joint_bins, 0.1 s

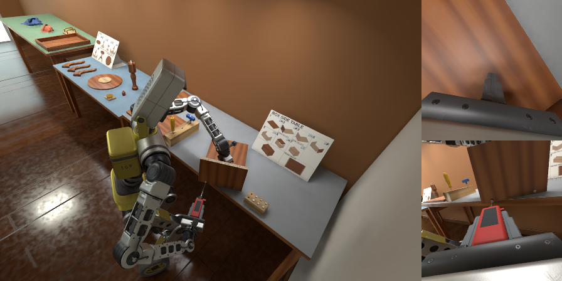R joints -51 35 6 106 -31 57 -134, 226 -215 753, 59 81 2, 81 -59 2, 42. L joints 91 5 -116 81 -105 63 89, 500 -11 772, 32 3 -95, 8 -100 -1, 0. Torso joints 340. Base. Camera -50 -776 1780, 35 66 -66, 91 -40 9

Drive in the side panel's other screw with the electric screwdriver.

128 128 128 128 128 128 128 74 128 128 128 128 128 128 128 0 128 128 128 128
